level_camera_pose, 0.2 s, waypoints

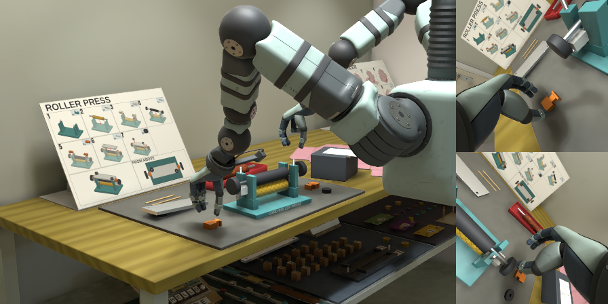R 166 339 1626, 0 100 0, -69 0 72, 36, tips 13 15 104, 20 64 105, 6 64 105, -9 34 55. L -51 437 1380, 1 100 -1, 72 -1 -69, 36, tips 12 -15 104, 20 -64 105, 5 -63 105, -8 -34 55. Base. Camera 493, 0 22 98, 100 2 0
R542585657500600500431500572036t500500500i500500500m500500500r500500500 L487609595501600499572499431036t500500500i500500500m500500500r500500500 B500500500

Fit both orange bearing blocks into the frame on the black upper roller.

R550589666500600500430500571036t500499500 Li500499500
